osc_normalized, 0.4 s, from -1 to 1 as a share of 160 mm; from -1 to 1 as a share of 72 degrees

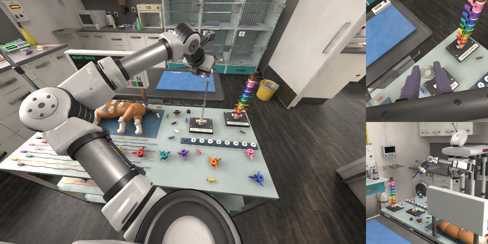R 804 -38 354, 61 -35 -71, -49 -87 0, 24. Base. Camera 250 8 605, 69 7 -72, 10 -100 0

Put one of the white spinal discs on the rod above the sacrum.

[-0.019, -0.064, -0.097, 0.000, 0.000, 0.000, 1.00, 0.000, 0.000, 0.000]
